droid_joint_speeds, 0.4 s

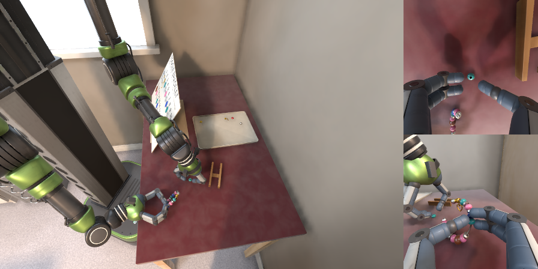R joints 16 -5 47 96 -82 -50, 448 -122 51, 91 41 -2, 41 -91 4, 3, tips 0 -11 129, 12 7 130, -12 11 131. L joints -31 3 76 -22 -46 -143, 473 14 15, -3 0 -100, 100 -9 -3, 23, tips 0 21 130, 12 -19 131, -12 -19 130. Torso joints 755. Base. Camera 625 -303 732, -20 61 -77, 94 35 2

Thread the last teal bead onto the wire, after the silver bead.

[0.00, 0.00, 0.00, 0.00, 0.00, 0.00, 1.00, 0.000, 0.000, 0.000, 0.000, 0.000, 0.000, 0.000, 0.000, 0.000, 0.06, 0.04, 0.13, 0.26, -0.24, -0.20, 0.82, 0.000, 0.000, 0.000, 0.000, 0.000, 0.000, 0.000, 0.000, 0.000, 0.000, 0.000, 0.000, 0.000]
